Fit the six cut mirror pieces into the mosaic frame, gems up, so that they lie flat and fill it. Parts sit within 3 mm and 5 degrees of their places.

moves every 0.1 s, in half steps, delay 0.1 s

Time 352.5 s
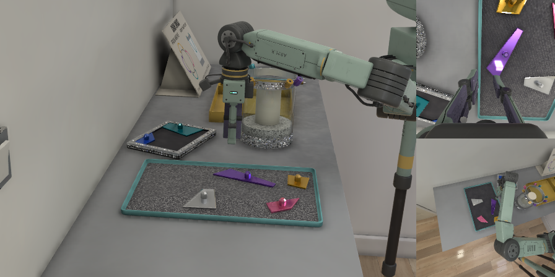C521 R521641628499600500494500400031e600594586

R531542453
R515542478
R505532493
R501520497
R500510500
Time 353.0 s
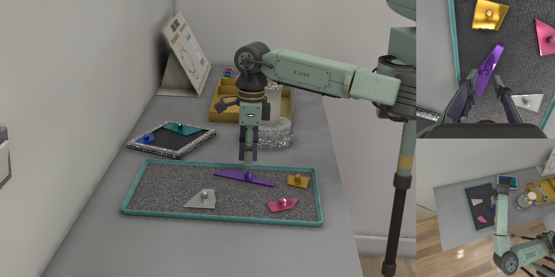C521 R529650616500600500494500400031e611600581

hold
hold
hold
R500508500
R500518500
R500528500
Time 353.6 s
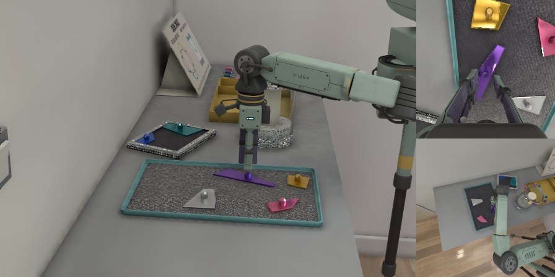C521 R529652616500600500494500400031e611600581

R500530500500498500492
R500524500
R500516500
hold
R500502500
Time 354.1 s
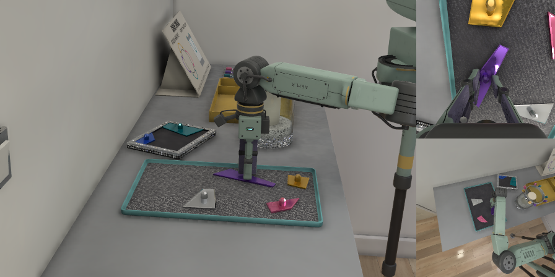C521 R529658616500600500495500400023e611603580

R500500500500500500477
hold
hold
hold
hold
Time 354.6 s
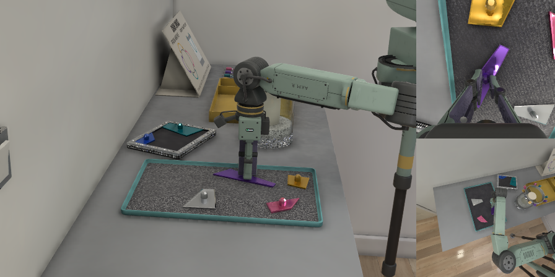C521 R529659616500600500495500400014e611603580

hold
hold
hold
R500482500
R500462500
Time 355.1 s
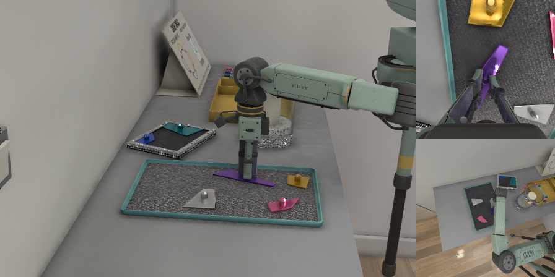C521 R529659616500600500495500400013e611603580

R495434507500492500500
R490418522500478500500
R471422551500456500500
R453438580500434500500e434446542
R439466604500418500500e408474545
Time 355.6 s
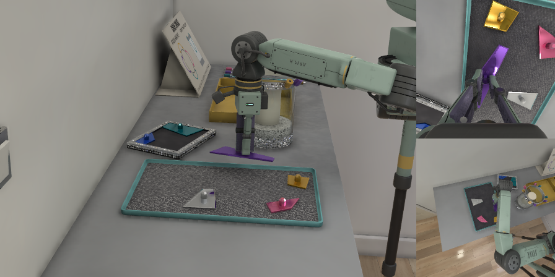C521 R526642621500600500512500401013e607593584

R432482619500406500500e396488555
R429496626500402500500e391500562
R428500628499400503500e396500571
R428508628499400503500e397510577
R431514625501408502500e406506586
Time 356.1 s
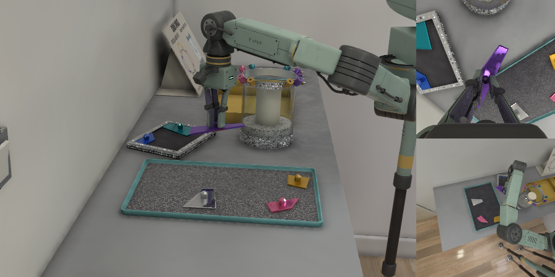C521 R508637652501600500581499441013e580589600

R435528616501430502500e420508585
R444538596499458503500
R462546566501480502500
R479544532501494502500
R492534509
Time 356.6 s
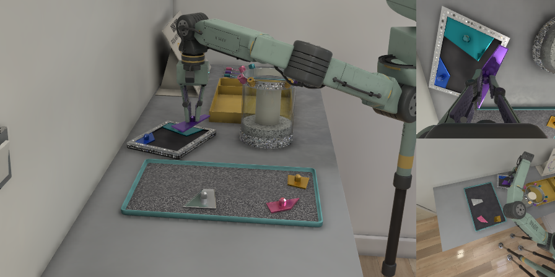C521 R493645679501600499600499491013e560592620

R498522501
R499510498
R501504497
hold
hold
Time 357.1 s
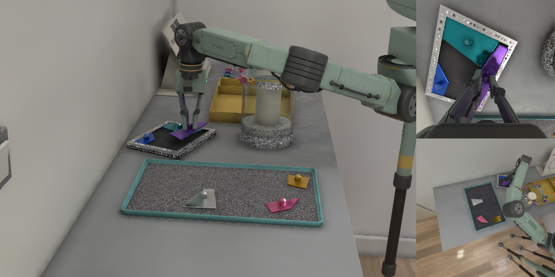C521 R492650680500600500600500491013e559595620

hold
R500506500
R500514500
R500520500
R502518499
R502516499
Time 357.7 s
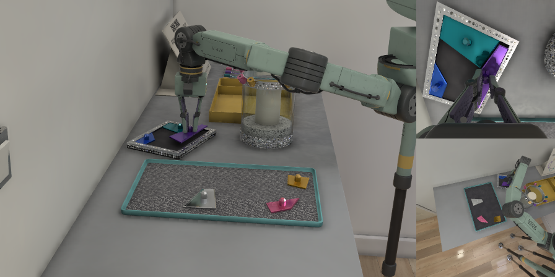C521 R492653680500600500600500491013e559596620

R500512500
R500510500
R501506502
R506504506
R508502509
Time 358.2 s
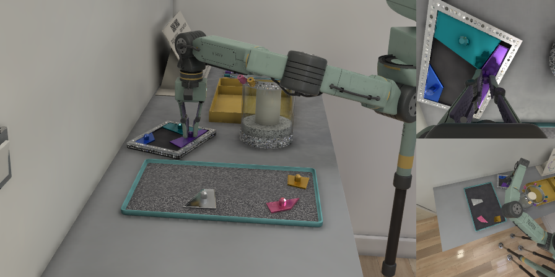C521 R493656680500600500600500491013e559597619

R507502508
R504502502500500500500
hold
hold
hold
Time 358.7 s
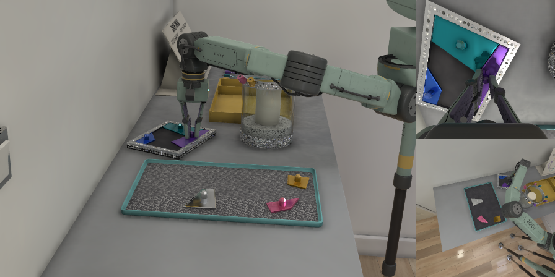C521 R494657682500600500600500490013e559597619

R500502500500500500513
hold
hold
hold
hold
hold
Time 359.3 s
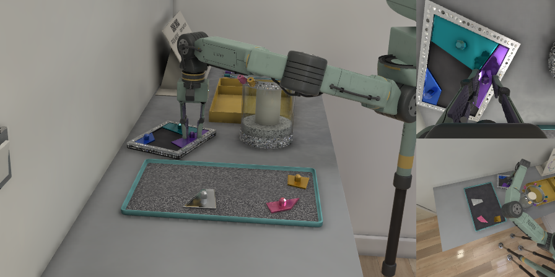C521 R494657682500600500600500490026e559597619

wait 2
R500484500500500500505
R502464499
R505438493
R510426478500502500500
R524430449500508500500
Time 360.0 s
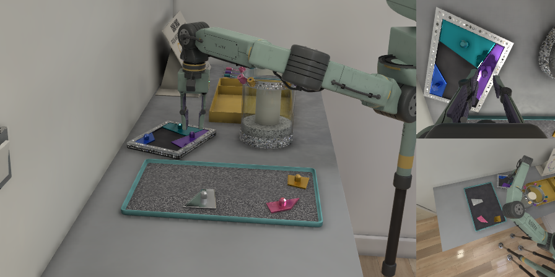C521 R494648680500600500600500490031e560594619

R539450420500514500500
R554470393499520498500
R562484382501524497500e579506413
R565492375501526497500e587516414
R564496374499526498500e591518421
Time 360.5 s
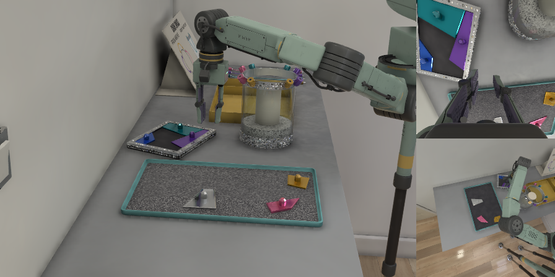C521 R507637656500600500597500474031e576589604

R563498372499528498500
R565500371499528498500
R566504373499528498500
R566506373499528498500
R562506375500528500500
